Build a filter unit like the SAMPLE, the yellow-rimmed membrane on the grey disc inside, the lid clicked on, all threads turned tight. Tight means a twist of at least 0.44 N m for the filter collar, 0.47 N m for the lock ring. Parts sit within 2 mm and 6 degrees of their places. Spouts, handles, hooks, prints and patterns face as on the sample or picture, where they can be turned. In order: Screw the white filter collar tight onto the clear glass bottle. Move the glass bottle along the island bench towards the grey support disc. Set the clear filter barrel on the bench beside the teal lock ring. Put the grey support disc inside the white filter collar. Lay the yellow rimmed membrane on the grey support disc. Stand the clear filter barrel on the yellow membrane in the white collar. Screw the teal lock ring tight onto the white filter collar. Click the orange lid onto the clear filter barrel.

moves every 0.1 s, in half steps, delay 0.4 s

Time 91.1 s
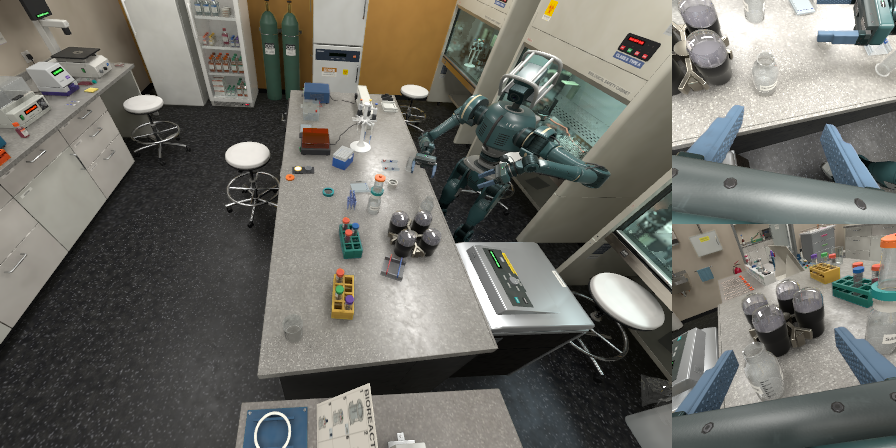C547 R631724555472521406404500529100e668737675 L689704524435571527538500592080e799672500

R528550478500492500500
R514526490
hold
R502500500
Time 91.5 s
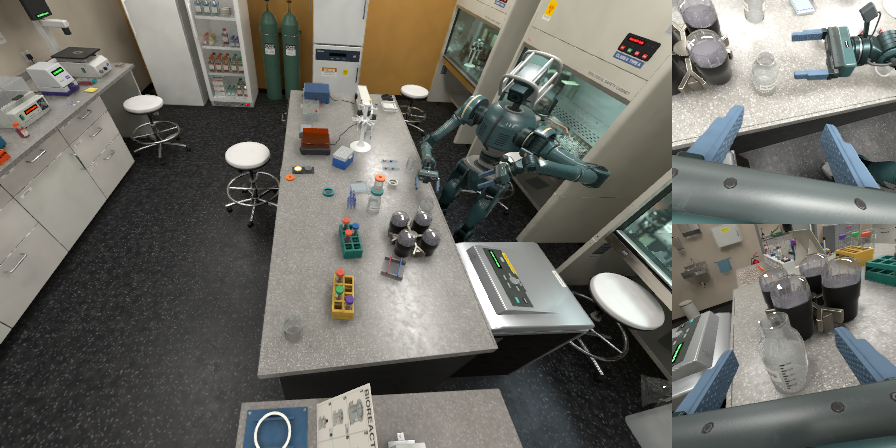C547 R640742544482520404402500519100e670739670 L689704524435571527538500592080e799671500

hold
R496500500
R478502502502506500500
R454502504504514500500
